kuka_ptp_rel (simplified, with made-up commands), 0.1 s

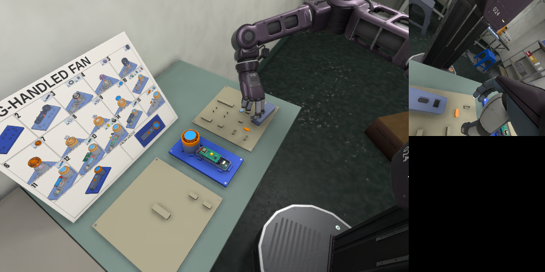R joints 91 46 -101 87 129 -80 -103, 455 -148 83, 8 8 -99, -71 70 0, 48, tips 13 9 105, 20 69 105, 5 69 105, -8 34 56, -18 33 50. Torso joints 601. Base. Camera 380 333 561, 27 -55 -79, -91 -42 -2

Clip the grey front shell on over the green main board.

PTP_REL {A1 6.82, A2 -0.83, A3 -11.03, A4 0.33, A5 4.85, A6 1.00, A7 -6.96}
GRIP(48.1)
SET_torso({t1 -1.9})
